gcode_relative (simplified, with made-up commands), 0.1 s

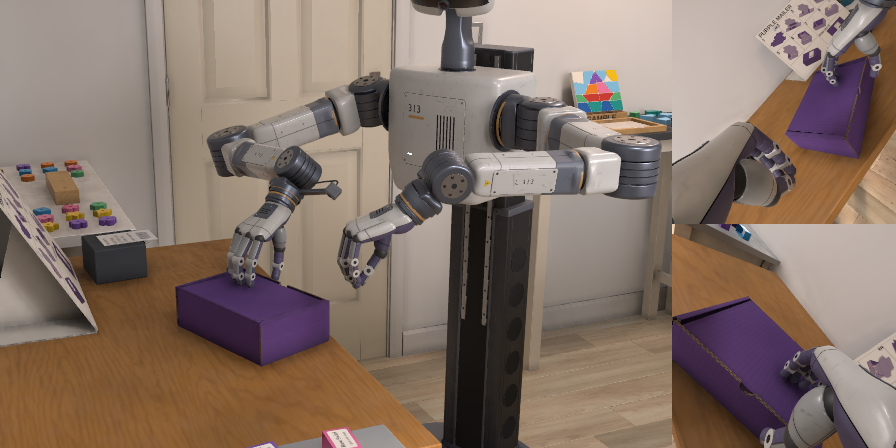R 589 -44 903, 15 2 -99, 98 12 15, 66, tips 15 7 124, 21 87 125, 4 90 125, -13 87 121, -28 89 109. L 617 218 973, 12 -13 -98, -66 73 -17, 0, tips 15 -43 124, 21 -53 125, 4 -51 125, -12 -51 122, -28 -53 109. Base. Camera 1713 1162 1493, -71 -64 -28, -67 74 0

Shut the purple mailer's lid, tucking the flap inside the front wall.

T1 G91 G1 X0.3 Y0.1 Z3.2 A0.1 B-0.5 C0.0 S56.2
T1 M100 (thumb) -0.1 5.7 0.0
T1 M100 (index) 0.0 -5.8 0.0
T1 M100 (middle) 0.0 -3.0 -0.9
T1 M100 (ring) 0.0 -6.2 0.0
T1 M100 (little) 0.0 -5.6 0.0
T2 G91 G1 X0.0 Y0.0 Z0.0 A0.0 B0.0 C0.0 S0.1
